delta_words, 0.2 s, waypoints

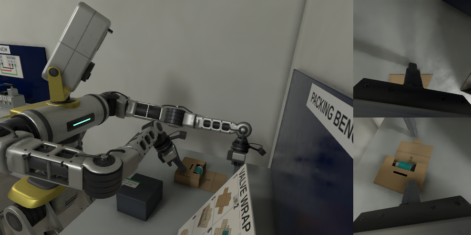R 50 462 709, 59 80 10, 17 0 -99, 0. L 263 502 704, -10 96 -26, -33 -28 -90, 0. Base. Camera 1382, 2 33 94, 100 -5 0

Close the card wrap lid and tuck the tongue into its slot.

R down 6 tipleft 1 L left 6 down 6 near 18 tipaway 1 tipright 1 B500500500
